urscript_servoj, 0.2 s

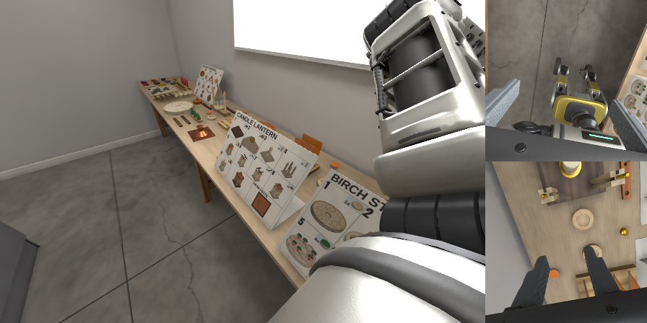R joints 127 39 91 74 55 76 72, 155 -696 1104, 0 0 -100, -1 100 0, 44. L joints 156 32 -105 85 145 -115 59, 305 152 1407, 0 0 -100, 0 -100 0, 110. Torso joints 489. Base. Head -35 40. Camera 109 -49 1372, 63 -44 -64, -57 -82 0
servoj([2.2122, 0.6737, 1.5954, 1.2944, 0.9550, 1.3206, 1.2508]) # right
rq_move(154) # right
servoj([2.7153, 0.5581, -1.8306, 1.4905, 2.5260, -2.0054, 1.0235]) # left
rq_move(0) # left
set_torso([0.489])
set_base([0.000, 0.000, 0.0000])
set_head([-0.6093, 0.6962])

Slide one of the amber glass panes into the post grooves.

servoj([2.2110, 0.6734, 1.5959, 1.2938, 0.9545, 1.3207, 1.2519]) # right
servoj([2.7143, 0.5574, -1.8309, 1.4892, 2.5263, -2.0059, 1.0230]) # left
set_base([0.056, 0.000, 0.0030])
set_head([-0.6082, 0.6962])
